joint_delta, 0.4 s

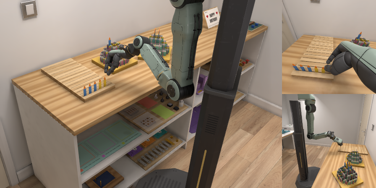R joints 37 -11 120 26 -70 8, 494 -144 114, 30 40 -87, 81 -58 1, 0, tips 20 43 149, 21 69 151, 8 52 89, -13 48 80. Torso joints 737. Base. Camera -168 1098 914, 29 -78 -56, -93 -37 4

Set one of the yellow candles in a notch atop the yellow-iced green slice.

R492496490497516501501t500500500i500500500m500500500r500500500 B500500500
